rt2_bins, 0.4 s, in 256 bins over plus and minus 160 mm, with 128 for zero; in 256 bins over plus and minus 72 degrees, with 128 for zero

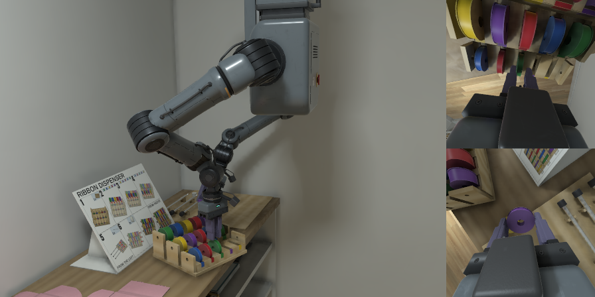R 369 -236 106, 25 47 -85, 88 -48 0, 57. L 229 74 96, -1 -1 -100, -47 -88 1, 20. Base. Camera -230 1409 677, 29 -94 -20, -96 -29 -3

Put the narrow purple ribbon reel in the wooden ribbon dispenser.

0 105 155 142 152 115 127 128 152 80 154 115 135 127 175 128 128 128
